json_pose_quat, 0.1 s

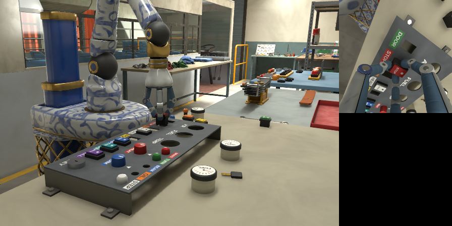R 370 -92 83, 3 0 -100, 100 3 3, 26, tips 0 -18 146, 19 11 146, -19 12 146. Base. Camera 846 -897 322, -47 85 -24, 88 48 1
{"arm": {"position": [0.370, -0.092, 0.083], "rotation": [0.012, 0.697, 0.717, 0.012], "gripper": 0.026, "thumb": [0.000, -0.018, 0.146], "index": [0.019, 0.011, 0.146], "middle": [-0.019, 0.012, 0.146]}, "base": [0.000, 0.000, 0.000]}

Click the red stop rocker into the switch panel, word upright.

{"arm": {"position": [0.370, -0.091, 0.078], "rotation": [0.010, 0.697, 0.717, 0.014], "gripper": 0.011, "thumb": [0.000, -0.013, 0.144], "index": [0.007, 0.007, 0.141], "middle": [-0.008, 0.008, 0.142]}}
